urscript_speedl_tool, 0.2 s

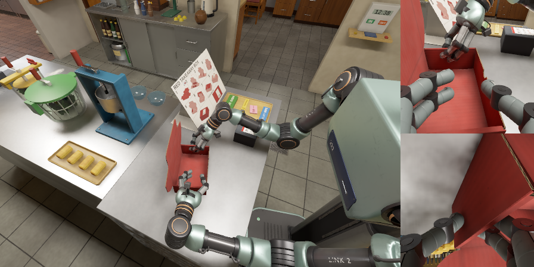R -45 741 539, -59 76 -26, 29 -10 -95, 6, tips 0 -12 146, 12 13 147, -12 9 146. L -27 678 352, 20 31 93, 98 1 -21, 30, tips 0 25 146, 12 -23 146, -12 -23 147. Base. Camera 796, -1 76 65, 100 1 0

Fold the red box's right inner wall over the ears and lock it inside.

speedl(in_tool([0.004, -0.001, 0.003, 0.00, 0.00, 0.00]), a=5) # right
rq_move(244) # right
set_thumb([0.000, 0.007, -0.002]) # right
set_index([0.000, -0.012, -0.003]) # right
set_middle([0.000, -0.011, 0.000]) # right
speedl(in_tool([0.000, 0.000, 0.000, 0.00, 0.00, 0.00]), a=5) # left
rq_move(194) # left
set_thumb([0.000, 0.000, 0.000]) # left
set_index([0.000, 0.000, 0.000]) # left
set_middle([0.000, 0.000, 0.000]) # left
set_base([0.000, 0.000, 0.00])
